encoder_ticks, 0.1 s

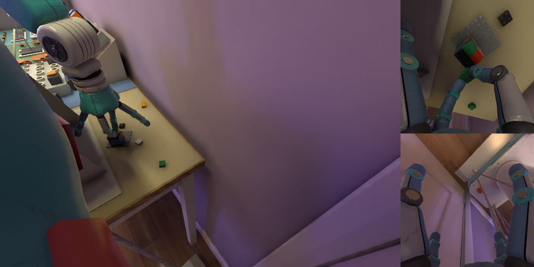R joints 11 39 -86 98 -164 60 172, 122 -222 671, -1 0 -100, 0 100 0, 126, tips 0 -73 123, 72 0 123, 0 72 123, -72 0 123. L joints 33 94 -93 126 49 -40 -61, 189 457 871, 0 0 -100, 50 87 0, 12, tips 0 13 123, 86 0 117, 0 -13 123, -86 0 116. Torso joints 590. Base. Head 47 45. Camera 131 59 1186, 48 52 -71, 73 -68 0
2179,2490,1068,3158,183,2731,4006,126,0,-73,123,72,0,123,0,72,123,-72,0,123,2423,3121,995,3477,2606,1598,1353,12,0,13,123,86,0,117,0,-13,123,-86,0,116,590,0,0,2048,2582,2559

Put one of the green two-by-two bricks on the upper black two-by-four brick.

2179,2490,1068,3158,183,2731,4006,126,0,-73,123,72,0,123,0,72,123,-72,0,123,2413,3140,976,3464,2599,1636,1268,0,0,8,121,86,0,116,0,-5,120,-85,0,117,590,0,0,2048,2582,2559
